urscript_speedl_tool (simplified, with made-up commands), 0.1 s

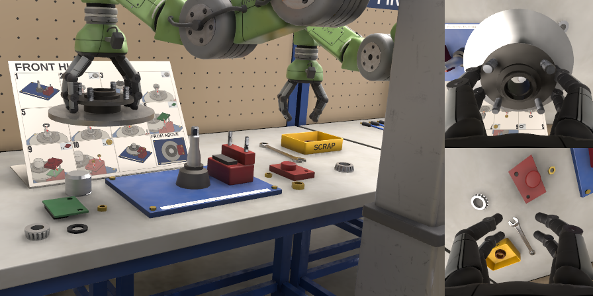R 221 220 1307, 0 100 1, -100 0 -6, 54, tips 18 -34 146, 18 35 146, -18 35 146, -18 -35 146. L -225 153 950, 0 100 1, -85 0 -53, 102, tips 19 60 147, 18 -58 147, -18 -57 147, -18 57 147. Base. Camera 364, 1 24 97, 100 -5 0

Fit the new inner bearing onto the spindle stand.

right: speedl(in_tool([-0.007, -0.004, 0.004, 0.00, 0.00, 0.00]), a=5)
right: rq_move(145)
right: set_thumb([0.000, 0.000, 0.000])
right: set_index([0.000, 0.000, 0.000])
right: set_middle([0.000, 0.000, 0.000])
right: set_ring([0.000, 0.000, 0.000])
left: speedl(in_tool([-0.005, -0.007, 0.001, 0.00, 0.00, 0.00]), a=5)
left: rq_move(80)
left: set_thumb([0.000, 0.000, 0.000])
left: set_index([0.000, 0.000, 0.000])
left: set_middle([0.000, 0.000, 0.000])
left: set_ring([0.000, 0.000, 0.000])
set_base([-0.159, 0.164, 0.00])
